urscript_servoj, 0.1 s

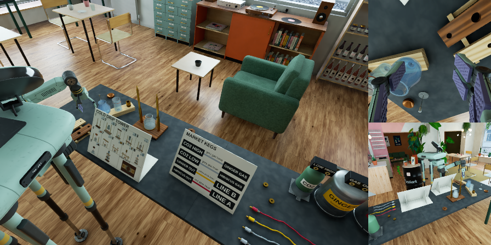R joints -80 97 67 123 76 96 105, 622 103 187, 17 -5 -98, -47 87 -13, 76. Torso joints 611. Base. Camera -277 -674 1073, 71 10 -69, 19 -98 5
servoj([-1.3903, 1.6853, 1.1712, 2.1447, 1.3350, 1.6840, 1.8316])
rq_move(93)
set_torso([0.611])
set_base([0.000, 0.000, 0.0000])

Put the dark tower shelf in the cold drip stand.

servoj([-1.4510, 1.6137, 1.2364, 2.2025, 1.3917, 1.7063, 2.1507])
set_base([0.000, 0.000, -0.0001])
